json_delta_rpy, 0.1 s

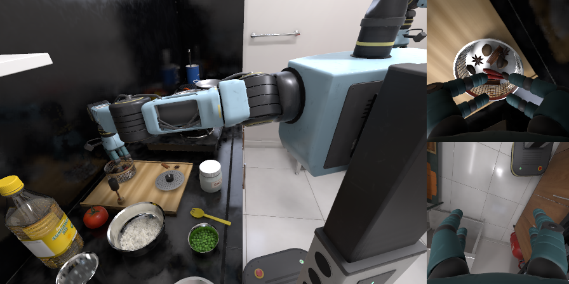R 332 -401 337, 0 0 -100, 0 100 0, 112, tips 19 -66 131, 19 66 131, -19 66 131, -19 -66 131. L 398 659 62, 1 0 -100, 86 52 1, 27, tips 19 22 109, 19 -22 109, -19 -21 109, -19 21 109. Base. Camera -300 404 535, 83 -16 -54, -22 -97 -5

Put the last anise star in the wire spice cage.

{"right": {"position": {"x": -0.3, "y": -0.1, "z": 0.1}}, "left": {"position": {"x": -1.9, "y": -23.0, "z": 0.6}, "rotation": {"roll": -0.6, "pitch": -0.7, "yaw": 3.6}, "grip": 0.27}}
